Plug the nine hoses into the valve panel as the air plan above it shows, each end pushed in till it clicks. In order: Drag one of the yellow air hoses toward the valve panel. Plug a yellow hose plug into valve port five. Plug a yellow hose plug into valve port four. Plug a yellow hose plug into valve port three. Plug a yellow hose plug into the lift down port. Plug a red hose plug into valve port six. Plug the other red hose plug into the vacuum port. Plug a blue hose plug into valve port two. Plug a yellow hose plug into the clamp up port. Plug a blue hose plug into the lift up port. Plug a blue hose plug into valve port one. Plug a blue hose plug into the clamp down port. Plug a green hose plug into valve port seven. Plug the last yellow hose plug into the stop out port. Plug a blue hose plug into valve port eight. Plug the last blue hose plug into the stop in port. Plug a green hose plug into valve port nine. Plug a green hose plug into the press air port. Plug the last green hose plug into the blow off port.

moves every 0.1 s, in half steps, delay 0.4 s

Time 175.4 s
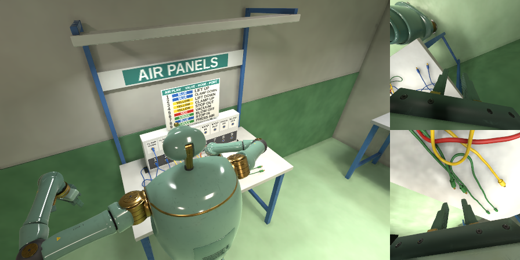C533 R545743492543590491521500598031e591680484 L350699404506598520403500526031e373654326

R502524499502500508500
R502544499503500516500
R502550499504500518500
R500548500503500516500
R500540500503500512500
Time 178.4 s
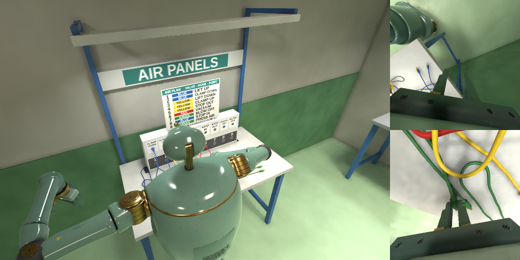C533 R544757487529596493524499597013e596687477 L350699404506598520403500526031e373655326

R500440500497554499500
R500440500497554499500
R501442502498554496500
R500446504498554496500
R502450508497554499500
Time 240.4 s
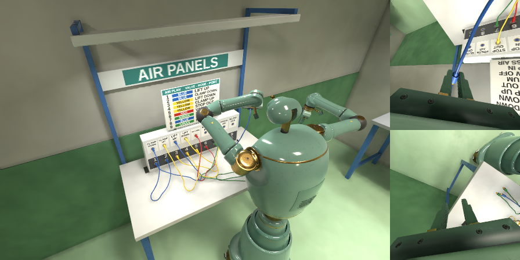C533 R692699569481598508459500409032e739658503 L586647536512567573401500516013e510623481

L460596466480486500500
L464596475480486500500e482542504
L469598490483484501500e490550516
L475600507485484500500e496556524
L482596524488484499500e501564526
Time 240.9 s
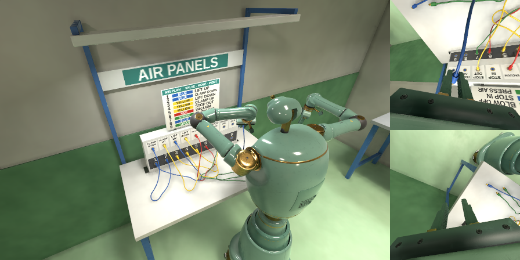C533 R692699569481598508459500409032e739658503 L574673525502580559400501503013e502629477

L489592538493484499500e510568531
L497586552496484500500
L502580563498486501500
L503578569500486500500
L501574570500486500500
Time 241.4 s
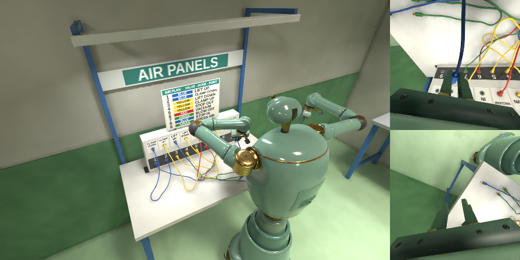C533 R692699569481598508459500409032e739658503 L567701527494588547401500488013e499644481

L497570574502486499500
L493564580502484499500
L488556585501484497500
L481548588501486497500
L473538590502488499500
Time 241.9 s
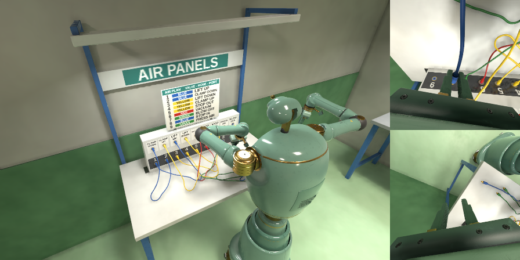C533 R692699569481598508459500409032e739658503 L567723545487590542404499473013e507660491

L470530589502488499500
L473522574502492499500
L478512557
L488502532
hold
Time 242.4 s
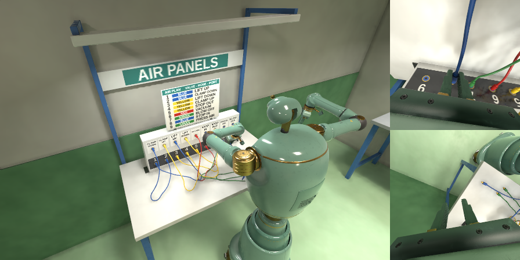C533 R692699569481598508459500409032e739658503 L562738568482590539408499460013e518673497

L501496502
hold
L500500500
L500510504502498499500
L500522509
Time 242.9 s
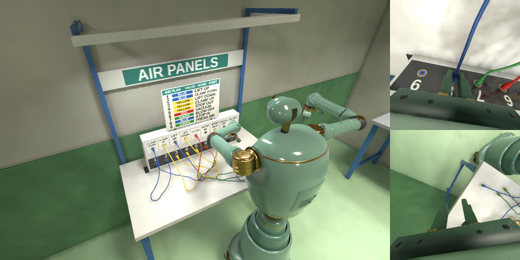C533 R692699569481598508459500409032e739658503 L558741578481590539409500458013e525677499

L501526511
L501524511501498502500
L498514510
L496504511
L496500511
L496500511502500499500
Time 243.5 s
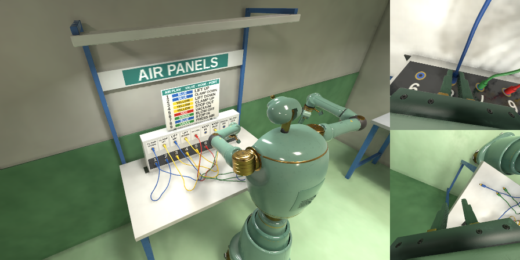C533 R692699569481598508459500409032e739658503 L558745580481590540410500457013e528679500

L494498511
L492498512
L492496517
L492496517
L493496519
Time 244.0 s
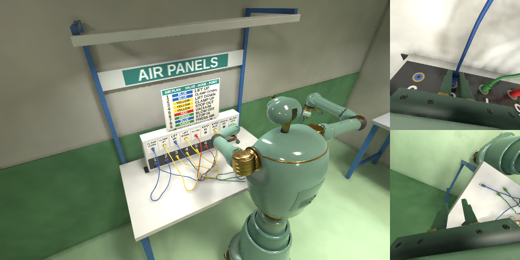C533 R692699569481598508459500409032e739658503 L557748583480590540410500456013e531681500

L490496522
hold
hold
hold
L498496505
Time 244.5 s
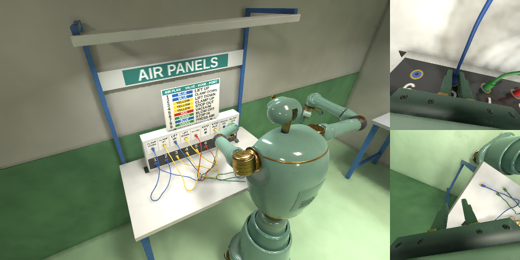C533 R692698569481598509459500409032e739658503 L555748586481590539410500456013e535681501

L502496499
L503496497
hold
hold
hold
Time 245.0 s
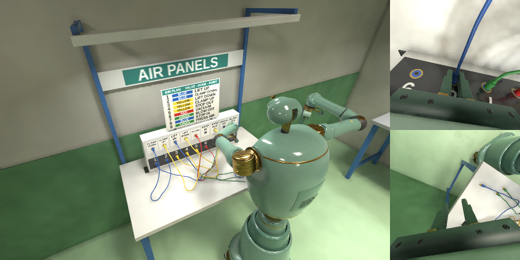C533 R693698569481598509459500409032e739658503 L555748586481590539410500456013e535681501

L504496498500500500518
hold
hold
hold
L499494498
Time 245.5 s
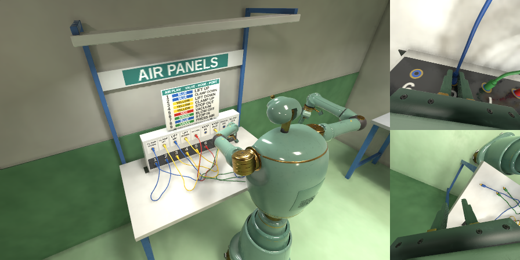C533 R692699569481598508459500409032e739658503 L555748586480590540410500456013e534681501

L507470486500502500500e478478499
L518448472500504500500
L542448458500520500500
L570460450500536500500
L584474448500546500500
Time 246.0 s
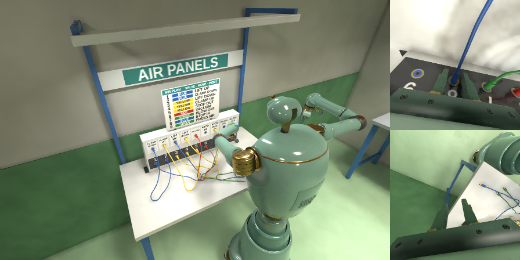C533 R692699569481598508459500409032e739658503 L556747586480590540410500456031e533681501

L591484445498552501500
L592490442497554499500
L591492440497556499500e497498499
L591494438499556498500e503498501
L591494438499556498500
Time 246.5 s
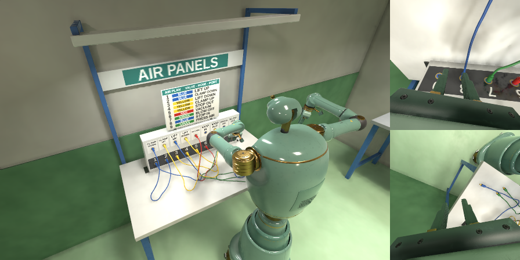C533 R692699569481598508459500409032e739658503 L570736575491589544402500479031e524675499

L592496438497556499500
L592494438498554501500
L591494438500554500500
L587494440499554498500
L583494442499552498500
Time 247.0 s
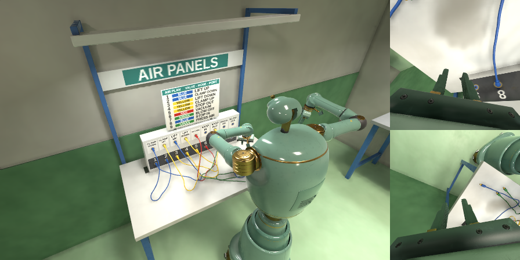C533 R692699569481598508459500409032e739658503 L595734558514589543405500531031e524675499

L577494447499546498500
L560496457499536498500
L539496471500526500500
L519498485500514500500
hold
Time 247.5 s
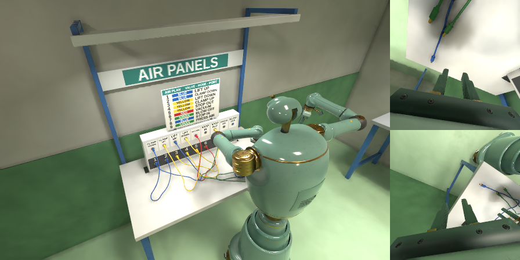C533 R692699569481598508459500409032e739658503 L619733541533590530433500574031e532677502

hold
L500498500
B500499500
B499494499
B498485498
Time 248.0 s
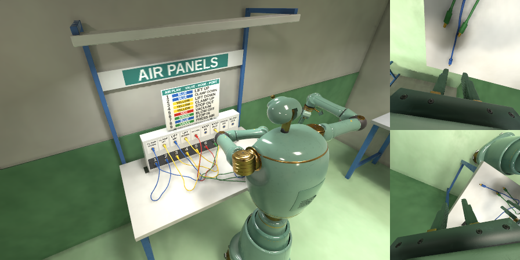C533 R692699569481598508459500409032e739658503 L629732534538590522450500586031e538678503

B498476498
B498470497
B497468497
B497471498
B498479498
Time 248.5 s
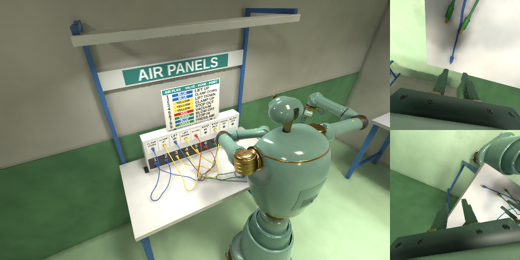C533 R697698570481598509459500409032e742658504 L633732536539589522450500587031e541678504

B499488499
hold
hold
hold
L502500499
